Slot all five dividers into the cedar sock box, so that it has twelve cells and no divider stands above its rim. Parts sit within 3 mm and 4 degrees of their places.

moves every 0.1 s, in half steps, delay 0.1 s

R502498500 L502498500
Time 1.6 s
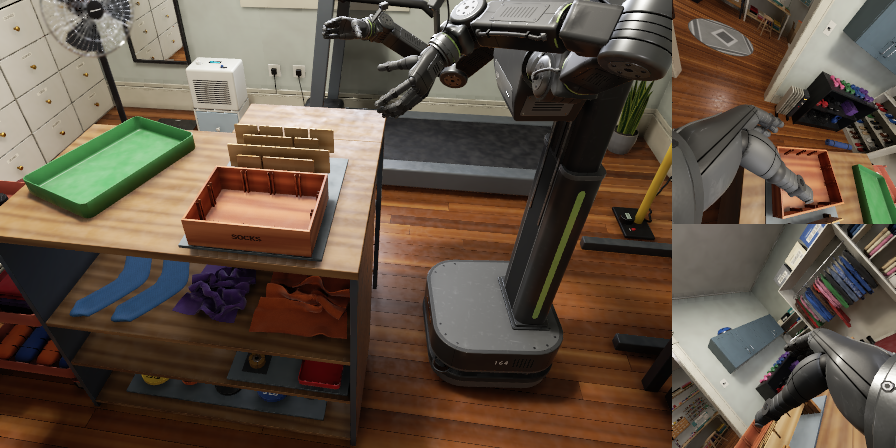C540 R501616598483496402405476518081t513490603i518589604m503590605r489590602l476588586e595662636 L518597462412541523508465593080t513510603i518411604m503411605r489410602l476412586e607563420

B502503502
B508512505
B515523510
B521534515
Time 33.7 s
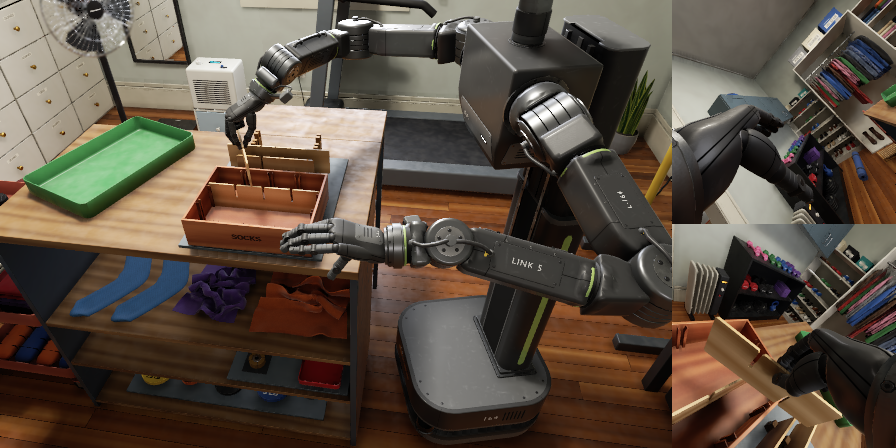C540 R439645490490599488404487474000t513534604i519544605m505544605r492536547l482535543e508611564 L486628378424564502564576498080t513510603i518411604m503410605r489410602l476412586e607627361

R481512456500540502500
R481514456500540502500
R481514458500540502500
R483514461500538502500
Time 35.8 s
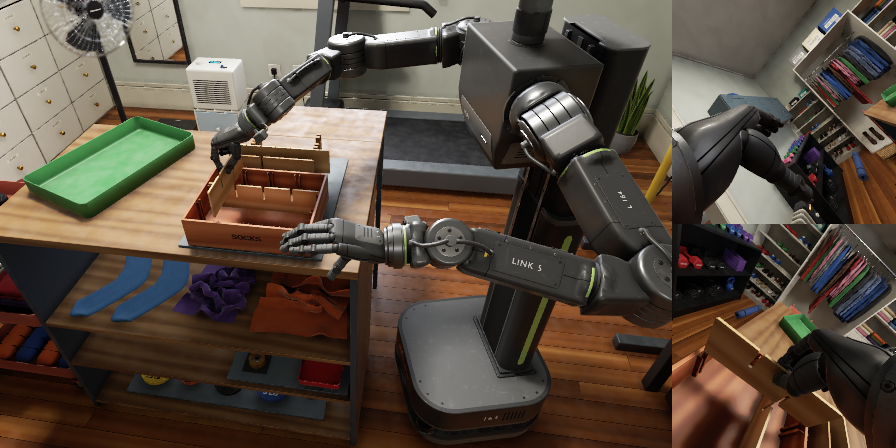C540 R432652476483598493402484511000t513534603i518544605m505544605r492536547l482535543e504612542 L486628378424564502564577498080t513510603i518411604m503410605r489410602l476412586e607627361

R502504502
R502512502
R502520502
R504528502
R504538502
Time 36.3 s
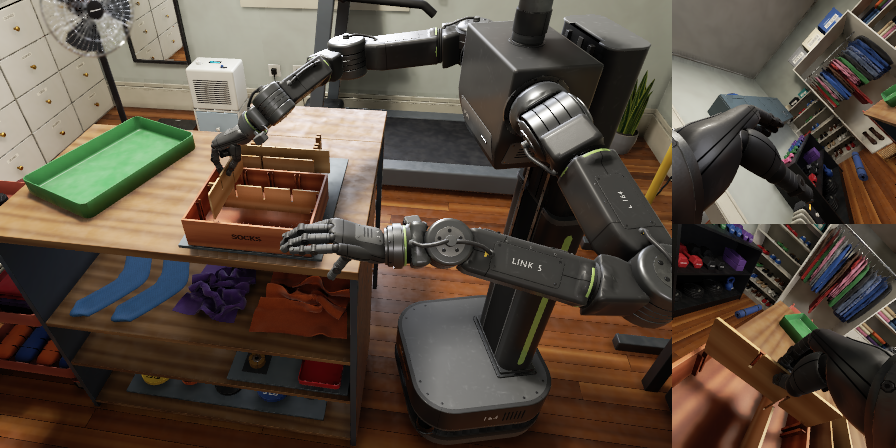C540 R432654476483598493402484511000t513534603i518544605m505544605r492536547l482535543e504614541 L486628378424564502564577498080t513510603i518411604m503410605r489410602l476412586e607627361

R504548502
R502552502
R502556502
R502552502e504518494
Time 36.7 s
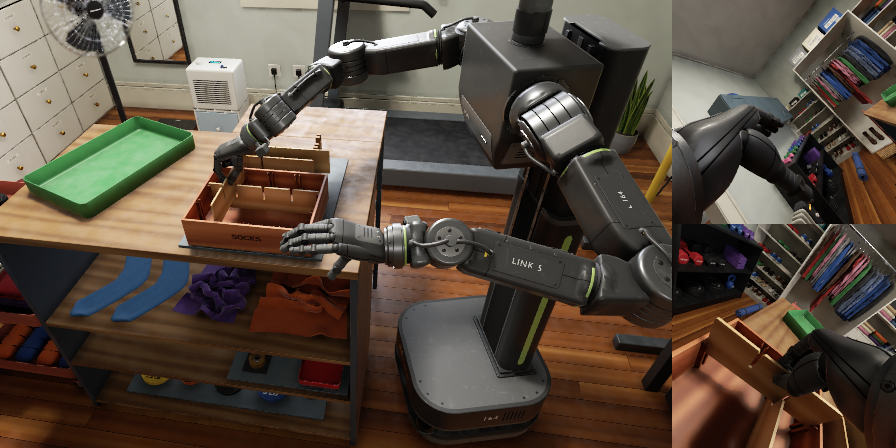C540 R432661476483598493402484511000t513534603i518544605m505544605r492536547l482535543e504617541 L486628378424564502564577498080t513510603i518411604m503410605r489410602l476412586e607627361

R502546502e504516494
R502534502
R502522504t501527486
R502512504
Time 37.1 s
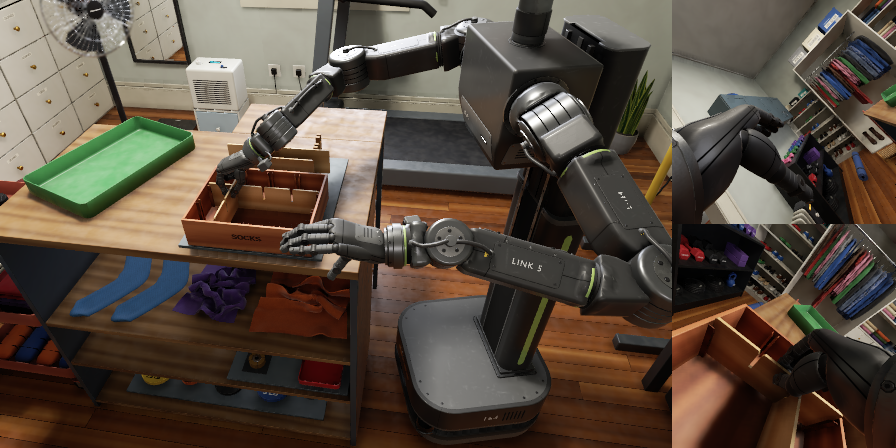C540 R432669476483598493402484511000t513534603i518544605m505544605r492536547l482535543e505620540 L486628378424564502564577498080t513510603i518411604m503410605r489410602l476412586e607627361

hold
hold
hold
R502500502 Lr500501500
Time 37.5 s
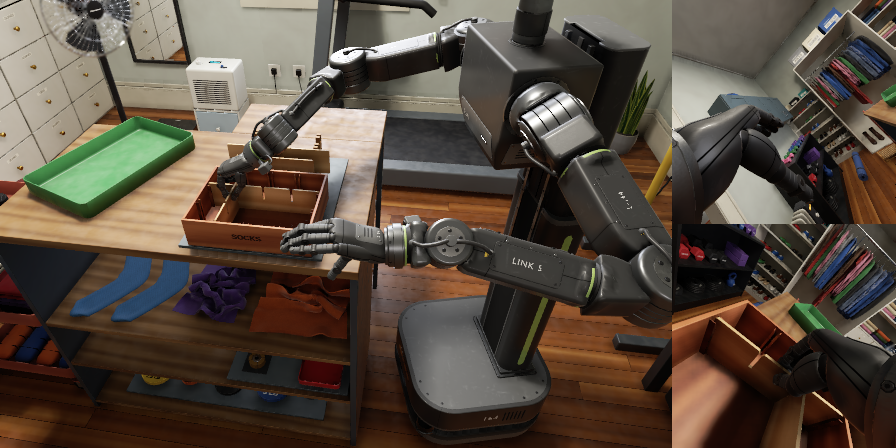C540 R432671476483598493402484511000t512534604i518544605m505544605r492536547l482535543e505621540 L486628378424564502564577498080t513510603i518411604m503410605r489410602l476412586e607627361

Li501500500m501500500r500517501l501507503
Li502500500r501544490l503531505
Lm502500500r502554465l506551489
Lr502539456l505547465
Ll504525460
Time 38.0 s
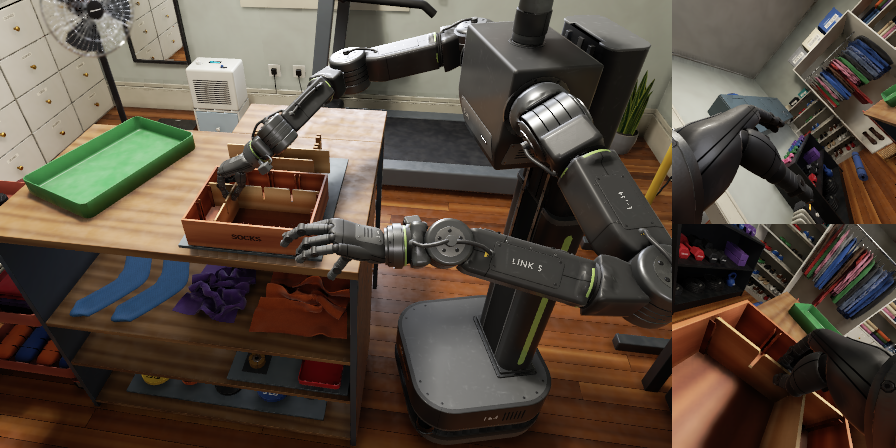C540 R432671476483598493402484511000t512534604i518544605m505544605r492536547l482535543e505621540 L486628378424564502564577498080t513510603i519411604m505410605r491461583l479454586e607627361

Ll501505474
Ll500499491
Rt500521490i498488494m499489494 L502498506500502500500t500498501i500505501m500503500r500499496l500500497
Rt500507497i500496498m500496498 L499500516498506500500t500492501i500511501m500508500
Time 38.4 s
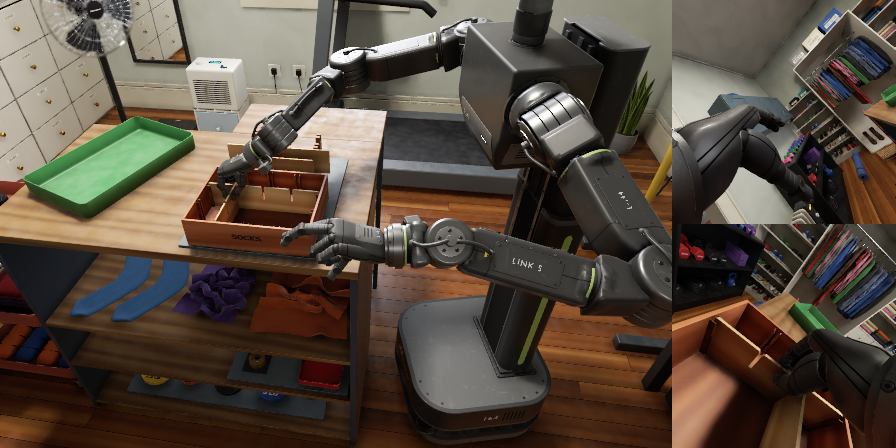C540 R432671476483598493402484511000t512534604i518544605m505544605r492536547l482535543e505621540 L486628378424564502564577498080t513511603i520411604m505411605r492467559l482467551e607627361

Rt500499500i501501500m500501500 L495504534496510498500t500489501i500514501m500512500l500500499
Rt500499500i501501500 L488512557492518497500t500488501i500512500m500512500
R502498502t500498500i500502500m500502500 L482516581488526497500t500488500i500511500m500512500
R502486502t500498500i500502500m500502500 L479520597484532495500t500488500i500511500m500512500
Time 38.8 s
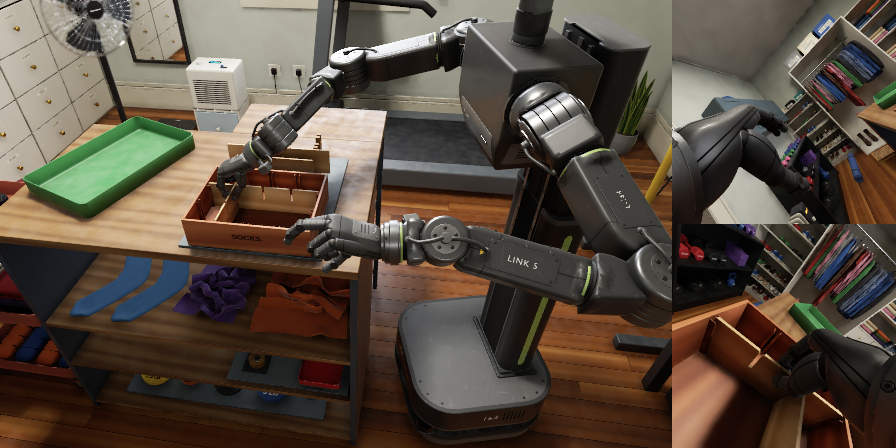C540 R432671476483598493402484511002t512532604i519546605m505545605r492536547l482535543e505621540 L485629383424565505565576493064t513500605i520425606m505422605r492466556l482467550e605626360

R502472502t500495500i500506500m500506500r500499501l500499501 L476522604484536495500t500488500i500511500m500512500
R502454506500498502500i501505500r500499504l500499503 L478522605484536495500t500488500i500512500m500512500
R501442512r500499503 L481522599484534495500t500489500i500512500m500512500e432484495
R502436526500498504500r500499506l501498503 L481522597484534495500t500490500i500506500m500512500e430506503
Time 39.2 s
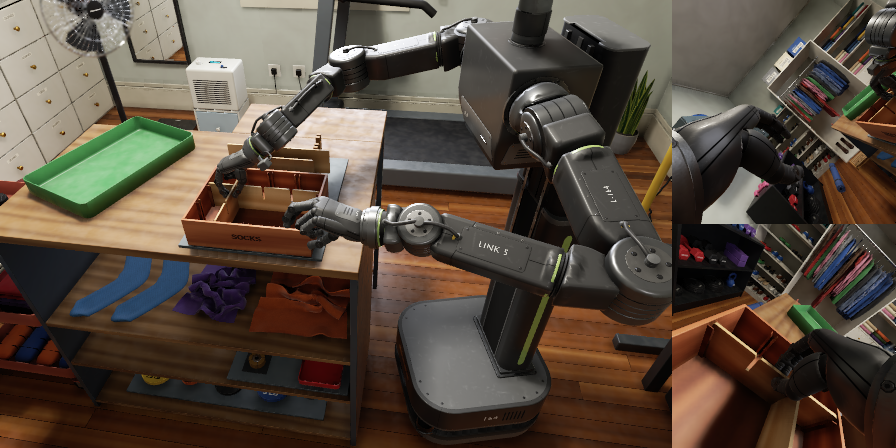C540 R432667476483598493402484511010t512528604i518551605m505550605r492535548l482534544e505620541 L481633400428568514564573474036t513486605i520438606m505436605r492466556l482467550e595620358

R502442558499494512500t500500501i501500500m500501500l501498503 L478524607482536495500t500490500i500506500m500505500e419518508
R501448594501492518500i501500500r500499504 L475524620480542495500t500496500m500505500e407518513
R499454620500490524500r500500502 L472526630481544493500t500496500m500502500e394514520
R500458630500488524500l500500501 L470526632481544493500t500494498i500505499m500505499r500500499
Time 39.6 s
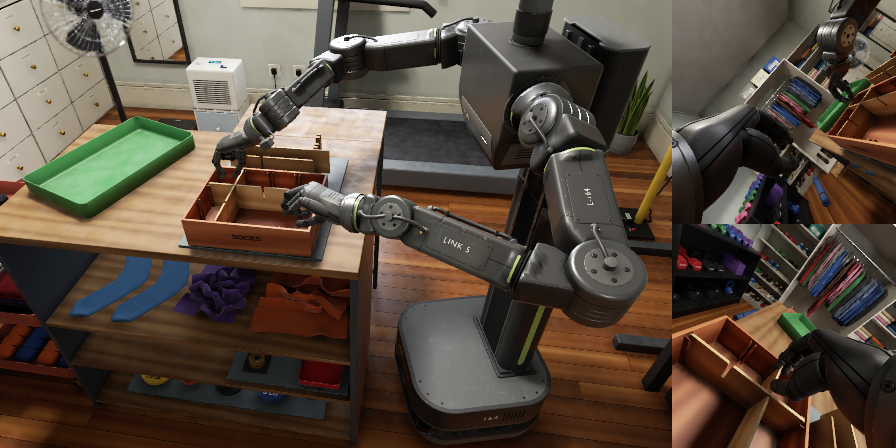C540 R432657484477597492403478508013t512526605i520552605m505552605r492534554l482532548e505616551 L477637417434572521559567454016t513475605i520447606m505446605r492466556l482467550e583622359

R500460632500488526500r500500501 L472526632481544493500t500498500i500500499m500501500r500499500
R500462632500488526500e553490618 L472526630480544495500i500499500r500499500
R500462632502488526500l500501501e560488611 L472526630480544495500r500500501
R502462633502488526500e566490603 L472526630480544495500t500501500m500499500
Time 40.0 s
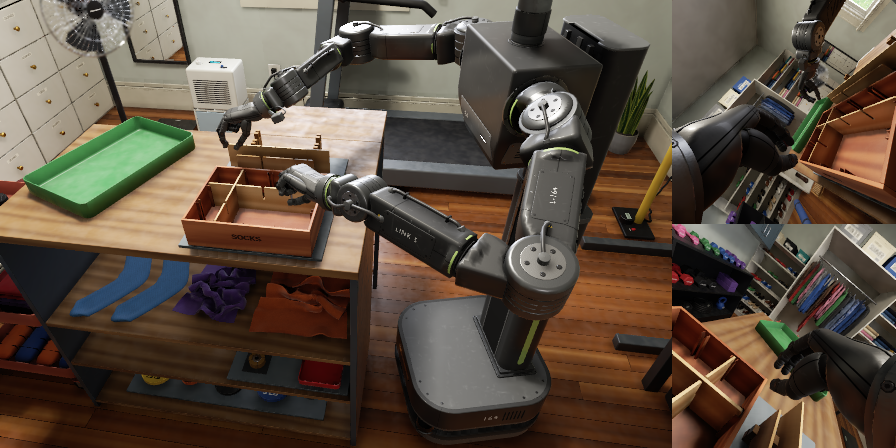C540 R430650509462592490408462501013t512527605i520552605m505552605r492534555l482532549e515613577 L471643442444578528545557432012t513473605i520448605m505449605r492466555l482467550e559625366

R502462633502488526500e571492596 L470526630481544493500r500501500
R500462632500488526500e572490586 L470526630481544493500
R500462632500488526500 L470526630480544495500
R500460632500490526500 L472526630480542495500
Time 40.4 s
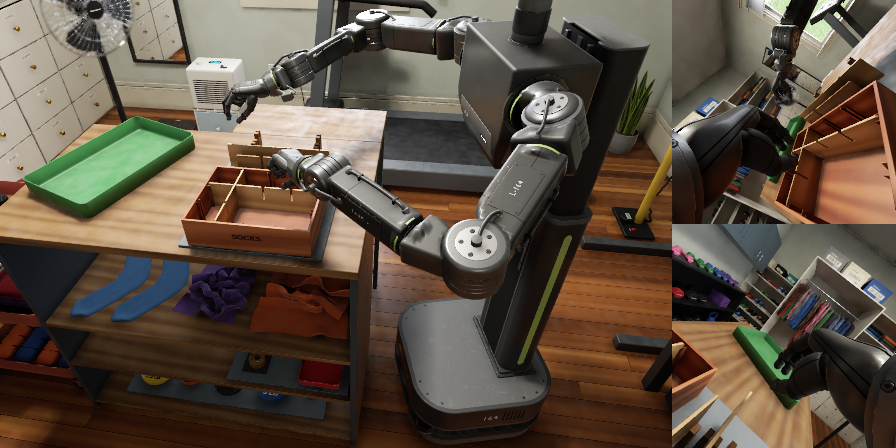C540 R430643531449585488415448494013t512527605i520552605m505552605r492534556l482533550e528612593 L465648463456584532528547416013t513474604i520448606m505448605r492467556l482467550e541627380

R500460630500490526500 L472526628480542495500
R500460630502488526500 L472528628480542495500
R500462630502488526500 L470528628480542495500
R500462628502488526500 L470526626482542495500e432488655
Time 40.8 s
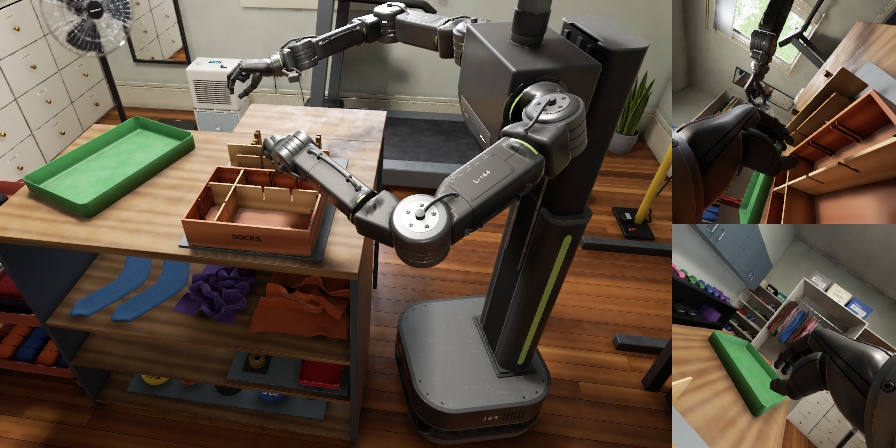C540 R429637551438577485423437489013t512527605i520552605m505552605r492534556l482533550e537611601 L461653482465588532510537408013t513474604i520448606m505448605r492467556l482467550e529628395

R499464618500490524500 L475522616484538495500e442476656
R500468602500492520500 L480520603486532495500e459472649
R502476578501494516500 L486514577488524497500
R502482554501496512500 L492510554492518499500
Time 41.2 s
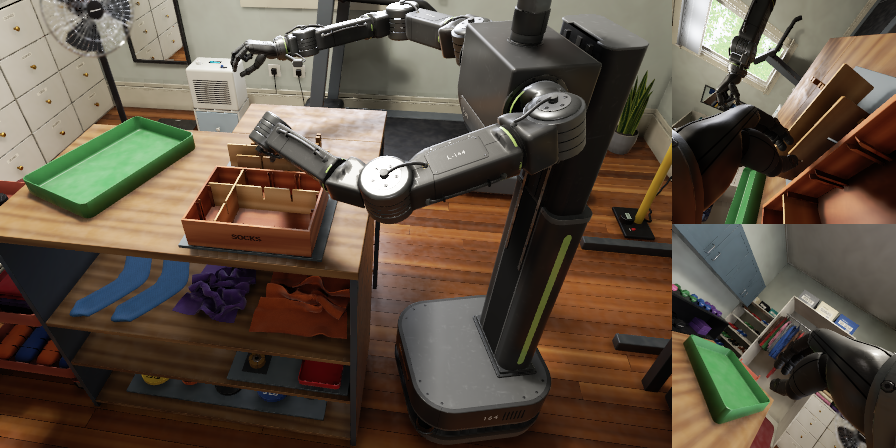C540 R428630573429567481435426484013t512527605i520552605m505552605r492534556l482533550e547612606 L456658505477593529487527404013t513474604i520448606m505448605r492467556l482467550e518624426

L496504528496510500500
R503492510
hold
hold
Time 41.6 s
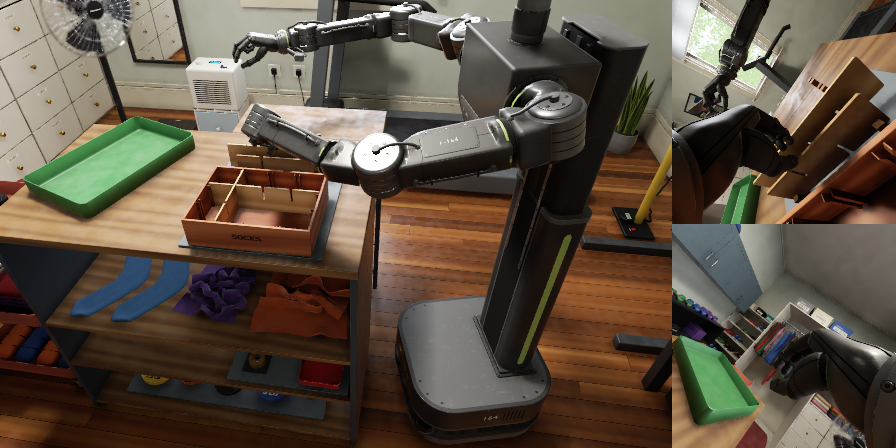C540 R428629579426564480438424483013t512527605i520552605m505552605r492534556l482533550e548614607 L454659510479594528481524405013t513474604i520448606m505448605r492467556l482467550e517623433

R502498498
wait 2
R502498496
R503498492 L504498496
hold
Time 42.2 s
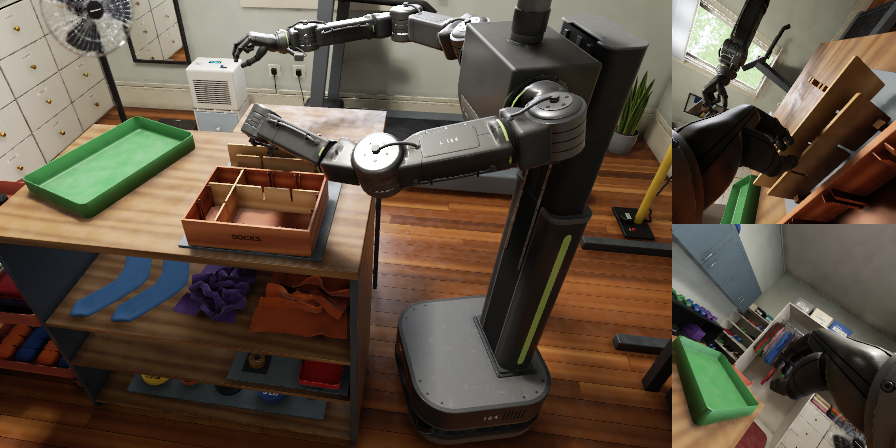C540 R428629579426564480438423483013t512527605i520552605m505552605r492534556l482533550e548614607 L454659510479594528481524405013t513474604i520448606m505448605r492467556l482467550e517623433

L504498496
hold
hold
L504506500
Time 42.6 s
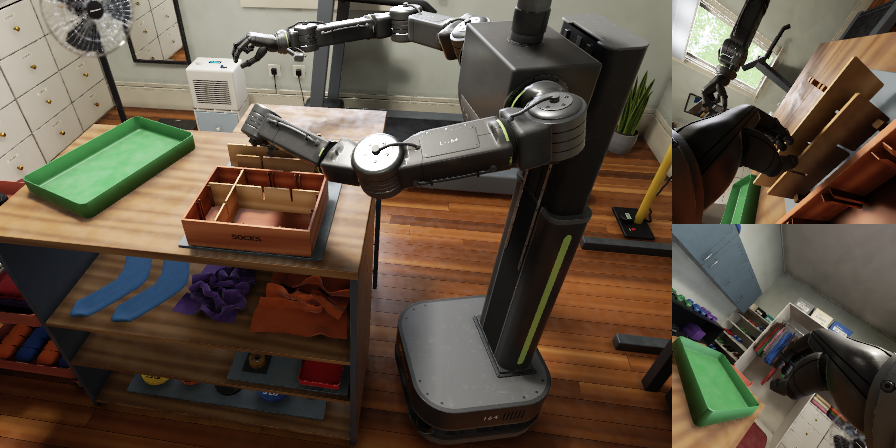C540 R428629578426564480438423483013t512527605i520552605m505552605r492534556l482533550e547614607 L455659509479594528482524405013t513474604i520448606m505448605r492467556l482467550e517623432

L502516502500500502500
L502528502
L502534500
L504532498e499504510
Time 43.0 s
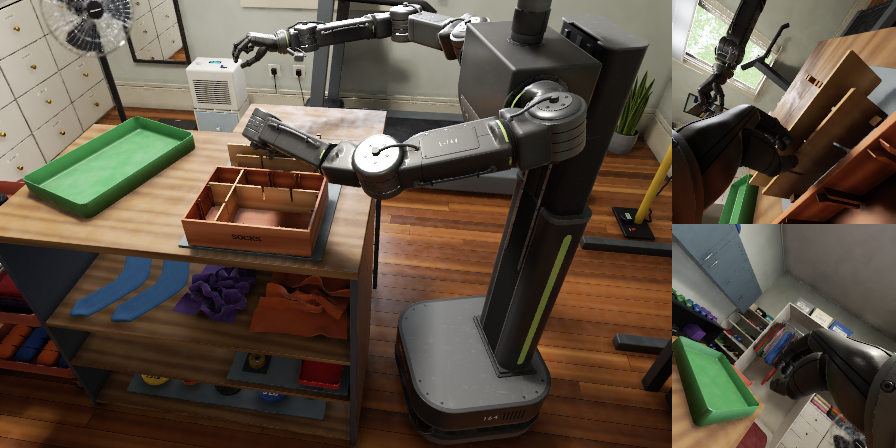C540 R428629578426564480438423483013t512527605i520552605m505552605r492534556l482533550e547614607 L454663510478594528481524405013t513474604i520448606m505448605r492467556l482467550e517624433

L504526498
hold
hold
L504500498
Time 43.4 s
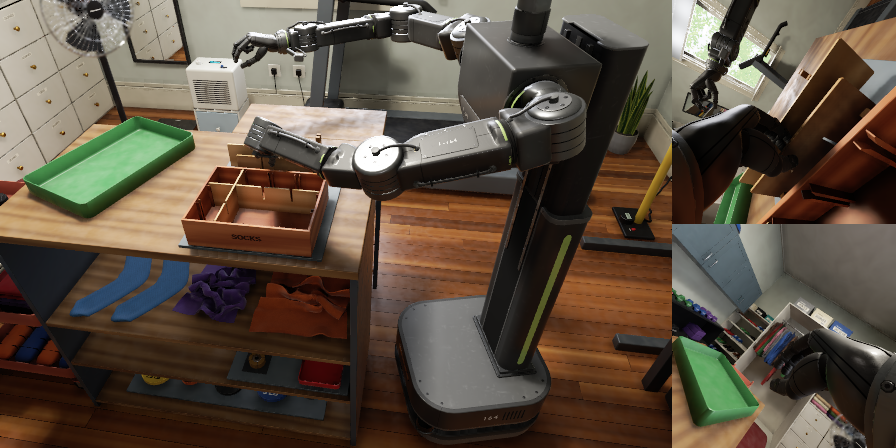C540 R428629578426564480438423483013t512527605i520552605m505552605r492534556l482533550e547614607 L454667510478594528481524405013t513474604i520448606m505448605r492467556l482467550e518625434

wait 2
Lt500495500i500506500m500505500
hold
Lt500495500i500506500m500505500
Lt500495500i500506500m500505500
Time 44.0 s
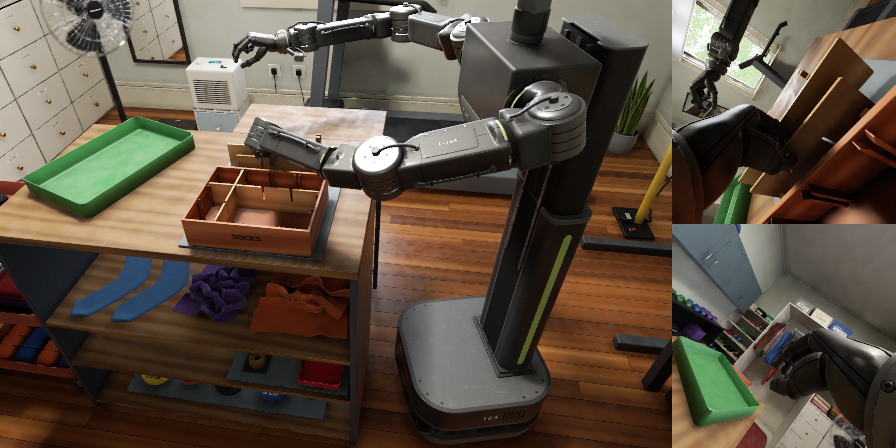C540 R428629578426564480438423483013t512527605i520552605m505552605r492534556l482533550e547614607 L454667510478594528481524405005t513470604i520452606m505452605r492467556l482467550e518625434

Lt500496500i500506500m500505500
Lt500499499i500503499m500501499
Lt501487495i498507497m499505497r500499499l500500499
Lt503475487i497511494m499510493r500500497l500500498
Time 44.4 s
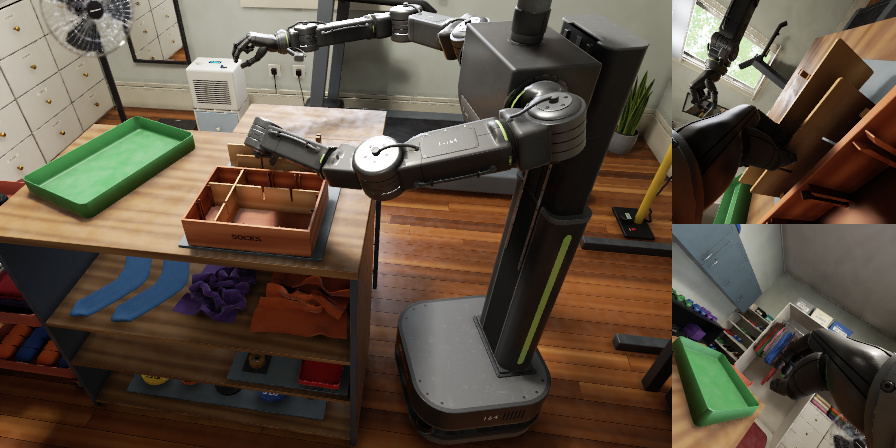C540 R428629578426564480438423483013t512527605i520552605m505552605r492534556l482533550e547614607 L454667510478594528481524405001t513469605i520456606m506455606r492467556l482467550e518625434

Lt505469483i496515493m499514492l501500498
Li496515492l501500498
Lr500500498l501499498
Li496516492m500515492r500500498
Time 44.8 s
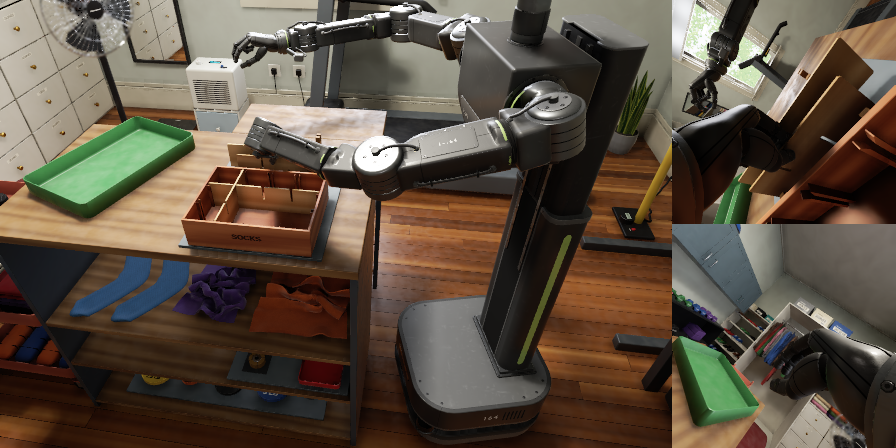C540 R428629578426564480438423483013t512527605i520552605m505552605r492534556l482533550e547614607 L454667510478594528481524405000t512466603i520456605m504455605r492467553l483467548e518625434

Lt505472485r500500498l500500498
hold
Lm500514491r500500498l500500498
hold
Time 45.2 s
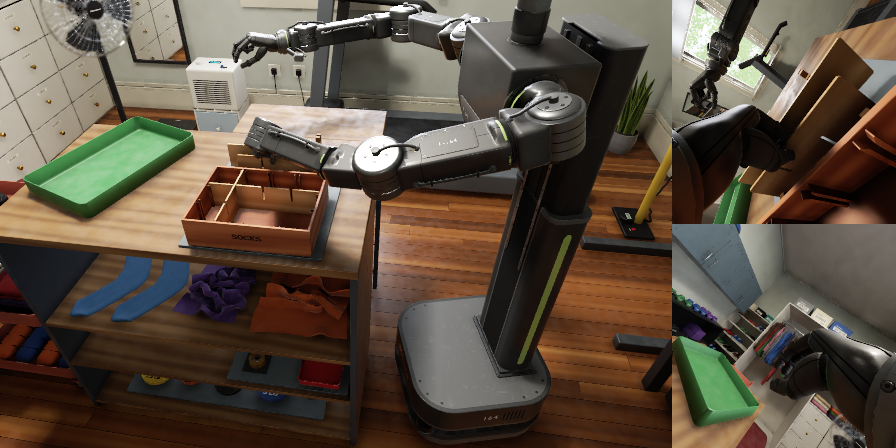C540 R428629578426564480438423483013t512527605i520552605m505552605r492534556l482533550e547614607 L454667510478594528481524405000t512466604i521456605m504455605r492467550l482467545e518625434

L504490498
L504474498r500499498l500499499
L502450498500498500500
L502426498
L503414492500492500500
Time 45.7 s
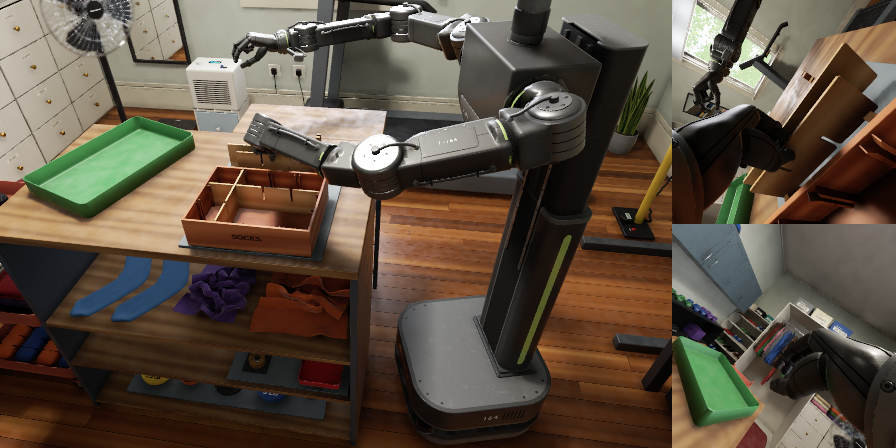C540 R428629578426564480438423483013t512527605i520552605m505552605r492534556l482533550e547614607 L454662510478594527482524405000t512466604i521456605m504455605r492466548l482466544e517622432

L503414484500484500500e493454461
L502434474498472498500i495516492r499499499l500499499
L501462466498462498500
L499484462498456498500
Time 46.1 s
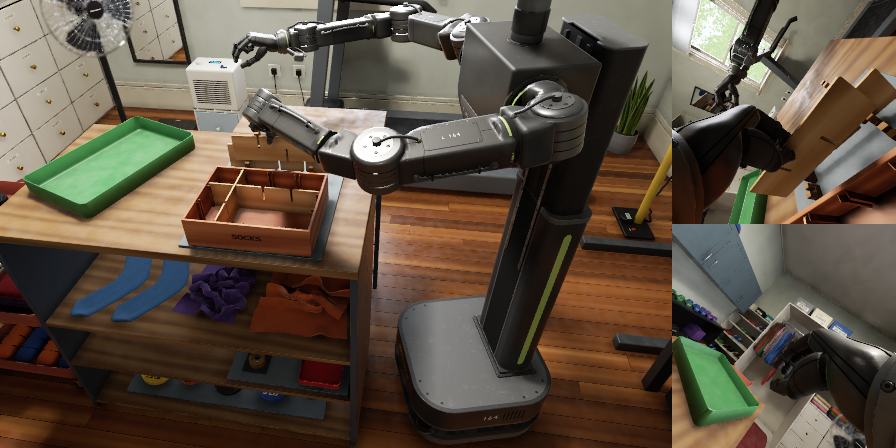C540 R428629578426564480438423483013t512527605i520552605m505552605r492534556l482533550e547614607 L454649507476594524493523403000t512466604i521456605m504455605r492465548l482465543e516615424

L499494460500454498500
L499498460500454498500
L499498460500454498500e505458458
L499498460498454498500e507452464
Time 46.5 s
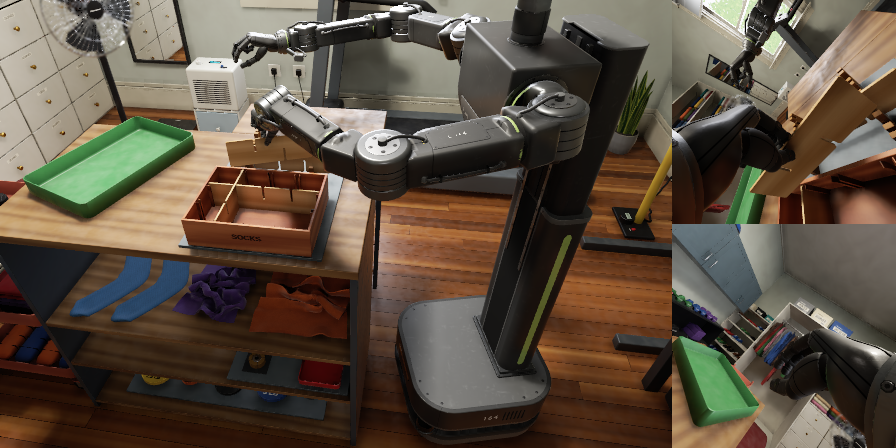C540 R428629578426564480438423483013t512527605i520552605m505552605r492534556l482533550e547614607 L453648501471594516519522404000t512466604i520456605m504455605r491465547l482465543e517610414

L499498460498454498500
L499498460498454498500
L499498460498454498500
L499498462498454498500
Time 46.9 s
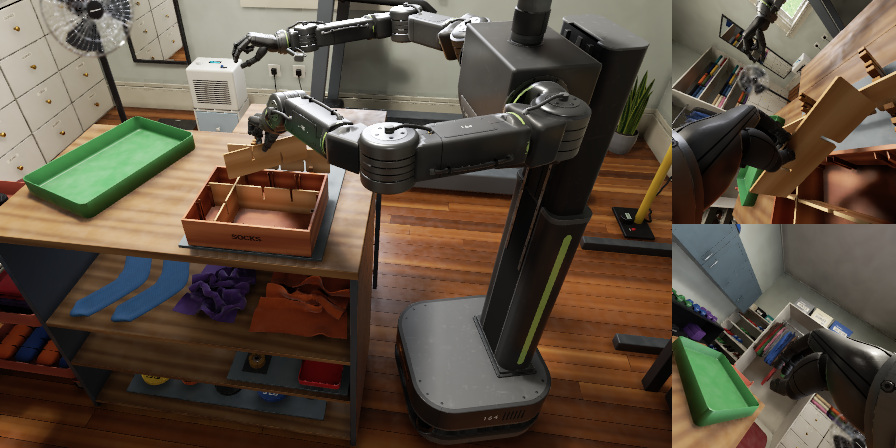C540 R428629578426564480438424483013t512527605i520552605m505552605r492534556l482533550e547614607 L452648494469595506545520413000t512466604i520456605m504455605r491465547l482465543e519603409

L499498462498454500500
L497498462498454500500
L497496462500454500500
L497496464500456500500
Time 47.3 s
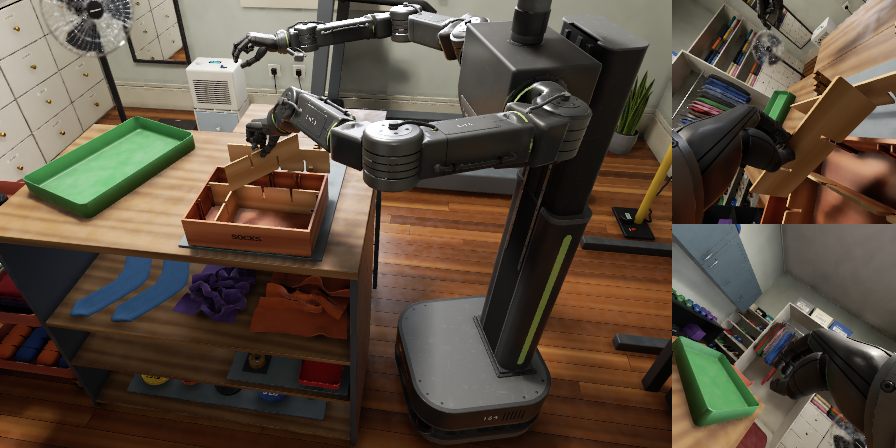C540 R428629578426564480438423483013t512527605i520552605m505552605r492534556l482533550e547614607 L451648488469595498564519426000t512466604i520456605m504455605r491465547l482465543e519602408

L497498466498458500500
L497500466498460500500e497494508
L497502466498460498500
L498500468498462498500i495517491m500514491r500499500
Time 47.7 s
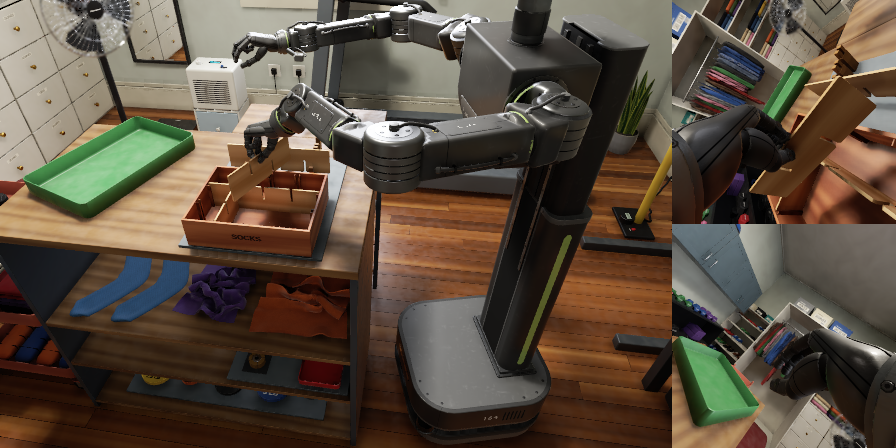C540 R428629578426564480438424483013t512527605i520552605m505552605r492534556l482533550e547614607 L450648481471595489582519446000t512466604i520456605m504455605r491465547l482465543e519601407

L498500468498462498500
L498500468498462500500
L498500470498464500500
L498500472498468500500
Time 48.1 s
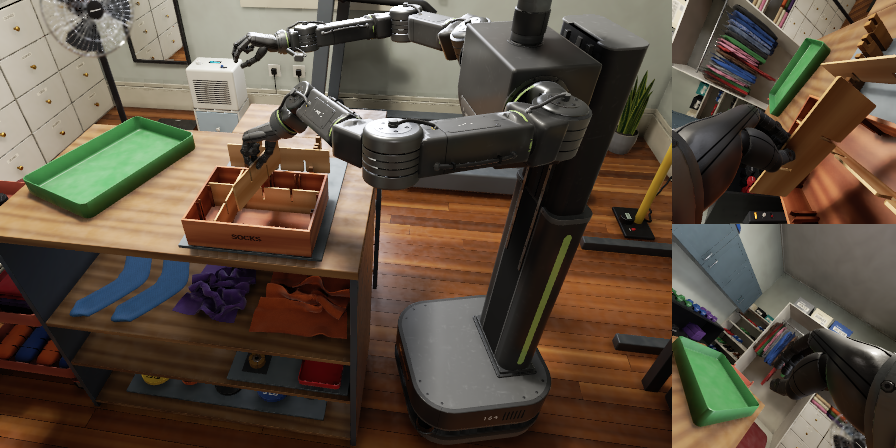C540 R428629578426564480438423483013t512527605i520552605m505552605r492534556l482533550e547614607 L450649475476595483592517466000t512466604i520456605m505455605r491464547l482465543e519601409

L500500478498474500500
L499500486498484500500
L501498492
hold
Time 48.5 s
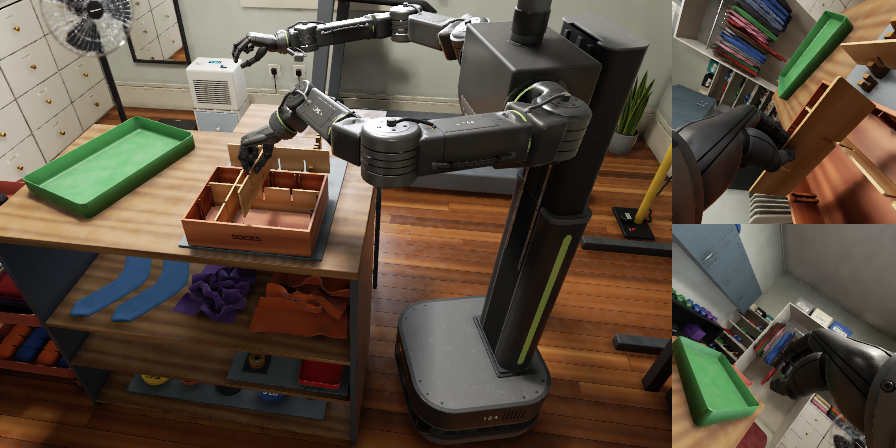C540 R428629578426564480438423483013t512527605i520552605m505552605r492534556l482533550e547614607 L449649472479595478596517479000t512466604i520456605m505455605r491464547l482465543e518602410

L502498498500498500500
hold
hold
L504502500500500502500
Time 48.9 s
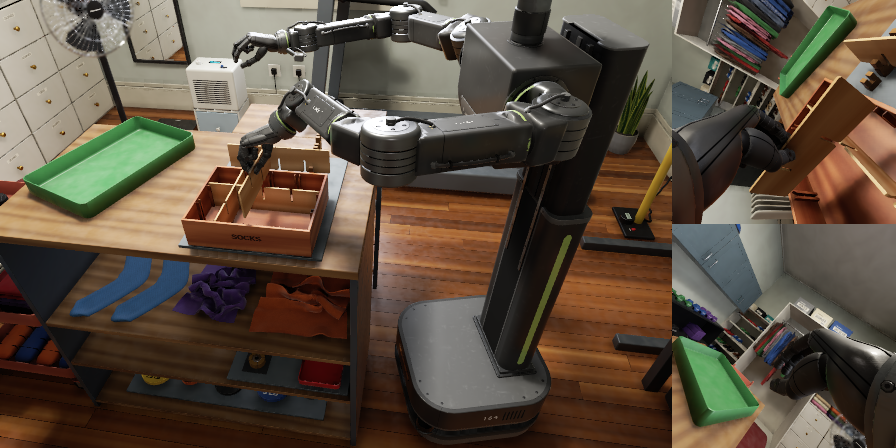C540 R428629578426564480438423483013t512527605i520552605m505552605r492534556l482533550e547614607 L449649472479595478597517480000t512466604i520456605m505455605r491464547l482465543e518602410

L504504500500500504500
L504508500500498504500
L502508498500498504500
L502506498
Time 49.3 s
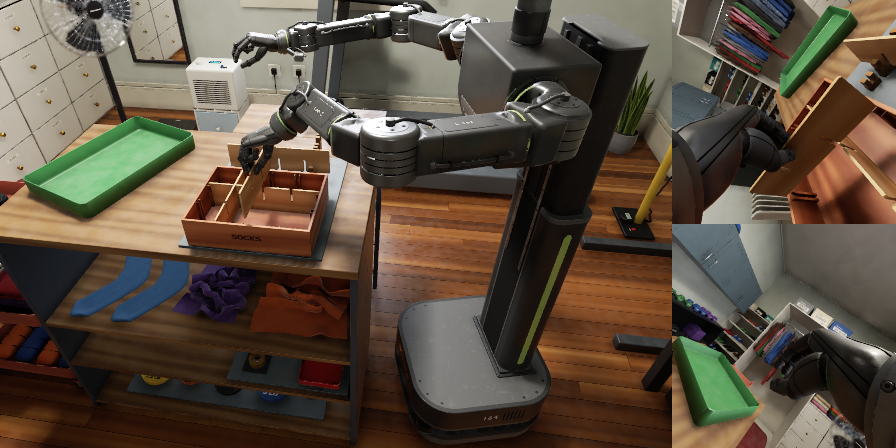C540 R428629578426564480438424483013t512527605i520552605m505552605r492534556l482533550e547614607 L449650472478595478596518480000t512466604i520456605m505455605r491464547l482465543e518602411

hold
hold
hold
L504506498
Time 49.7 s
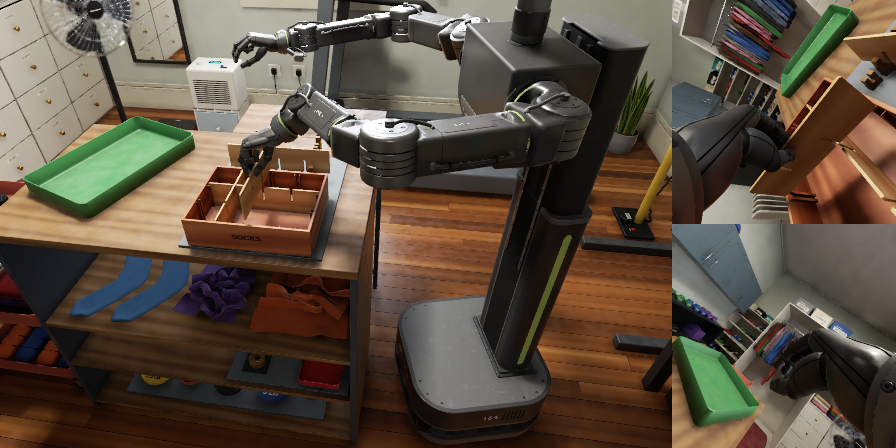C540 R428629578426564480438423483013t512527605i520552605m505552605r492534556l482533550e547614607 L449651472477595477596519481000t512466604i520456605m505455605r491464547l482465543e518603411

L504512498500502500500
L502520498
L502528496e498510504
L502538498
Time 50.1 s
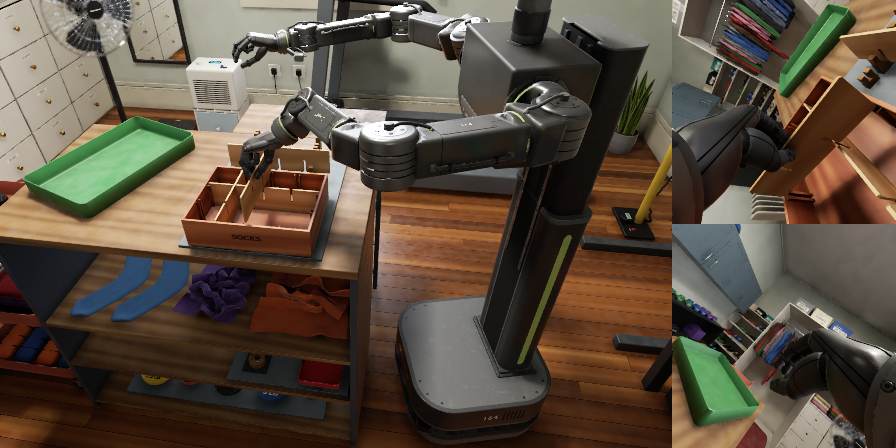C540 R428629578426564480438423483013t512527605i520552605m505552605r492534556l482533550e547614607 L449654472477595478596519480000t513466604i520456605m505455605r491464547l482465543e518604411

L502546498
L504552498
L504556498
L502552498
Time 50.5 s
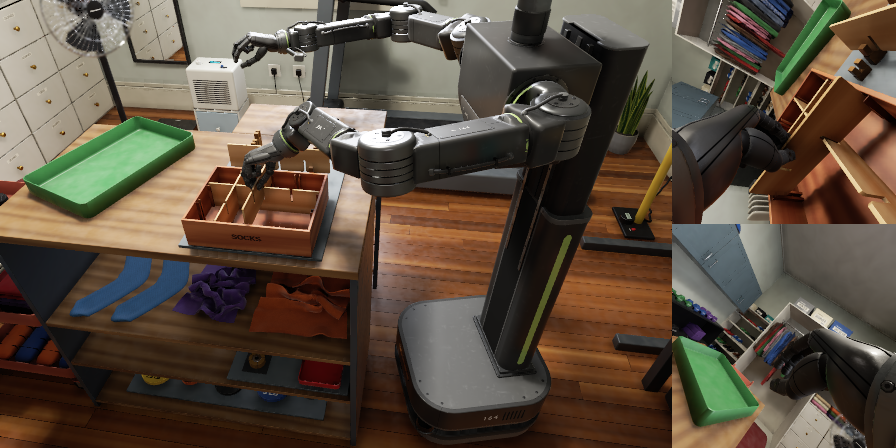C540 R428629578426564480438424483013t512527605i520552605m505552605r492534556l482533550e547614607 L449663472477595477596519480000t513466604i520456605m505456605r491464547l482465543e518609412

L502546498
L502534498
L504524498
hold
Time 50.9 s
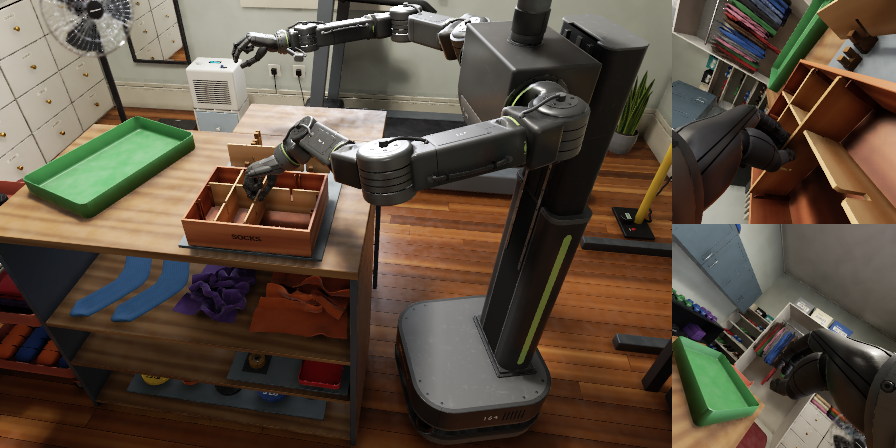C540 R428629578426564480438424483013t512527605i520552605m505552605r492534556l482533550e547614607 L449670472477595478596519480000t513466604i520456605m505456604r491464547l482465543e518613412

L502506498
hold
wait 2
R502498496
R503500492502498502500
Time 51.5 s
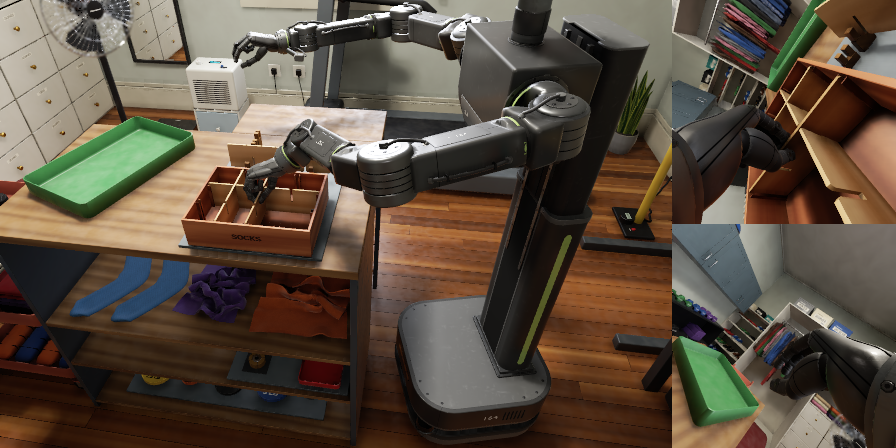C540 R428629578426564480438423483013t512527605i520552605m505552605r492534556l482533550e547614606 L449670472477595478596519480000t512466604i520456605m505456604r491464547l482465543e518613413

R503504484504498502500
R504510476510498505500
R505516466514498505500
R505522460517498507500
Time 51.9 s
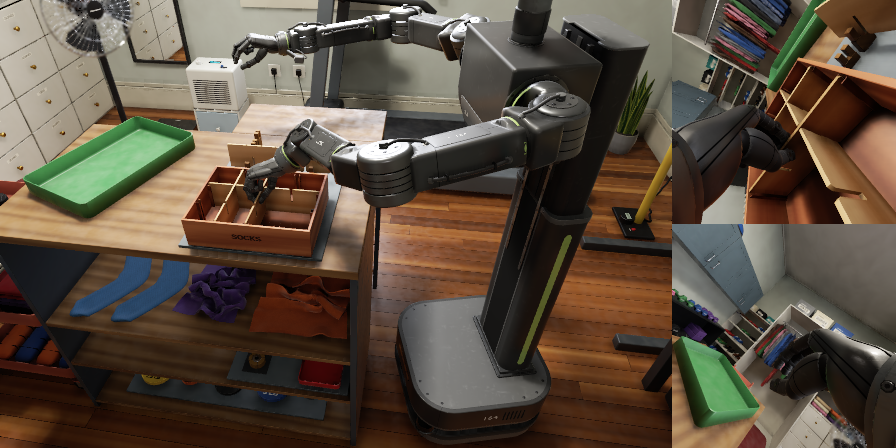C540 R428630576425564481439423480013t512527605i520552605m505552605r492534556l482533550e547616606 L449670472477595478596519480000t512466604i520456605m505456604r491464547l482465543e518613413

R507526456519498507500
R513530459523500510500e501552488
R519534465525502512500e509564487
R526540478527506512500e519570487
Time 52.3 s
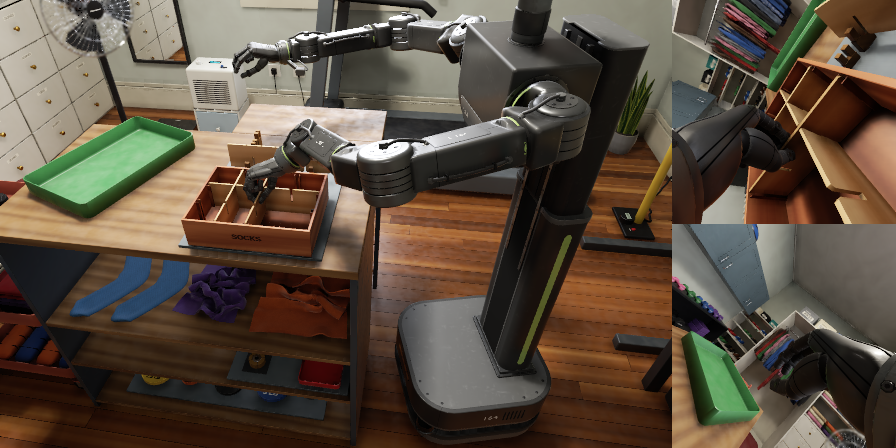C540 R429634569422562488443423470013t512527605i520552605m505552605r492534556l482533550e547624604 L449670472477595478596519480000t512466604i520456605m505456604r491464547l482465543e518613413

R533542494531510510500e529572488
R539542515533516509500e541574489
R549544540538522507500e555574490
R559544565542528505500e567572489 Lt504472485i496518491m499513493
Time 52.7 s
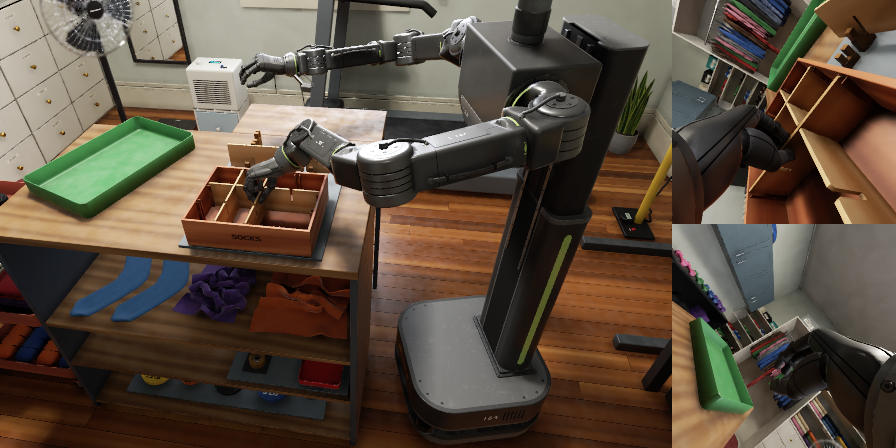C540 R434641569419558505445426460013t512527605i520552605m505552605r492534556l482533550e554636603 L449670472477595478596519480000t512466604i520456605m505456604r491464547l482465543e518613413

R571544590546532501500e583564492
R586542613550538498500e595556493
R600536632553540494500e605544494 Li497517491m498512493e498494504
R611528645557542488500e611532494
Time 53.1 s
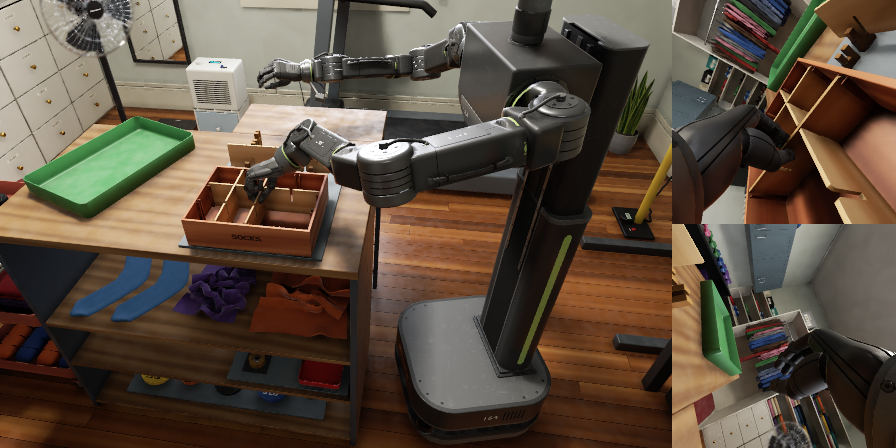C540 R447649586422552534438438452013t512527605i520552605m505552605r492534556l482533550e570646602 L449670472477595478596519480000t512466604i518456605m507455605r491464547l482465543e518613413

R621516650559544484500e611516494
R627504646562544481500e609504494 Lm500515491
R630490638562542479500e603494494 L502500496
R629480626560538476500e595484495
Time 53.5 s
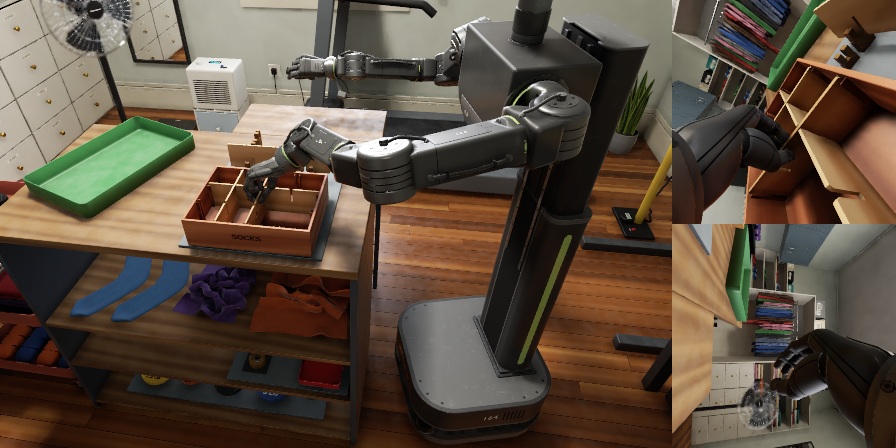C540 R465652609436543564424458451013t512527605i520552605m505552605r492534556l482533550e585647602 L449670472477595478596519480000t511466604i519456605m503455605r491464547l482465543e518612413

R620470611554534476500e585478496 Lm499513492
R605466592548528478500e571474495
R589464573542524479500e556476496
R570468553533520484500
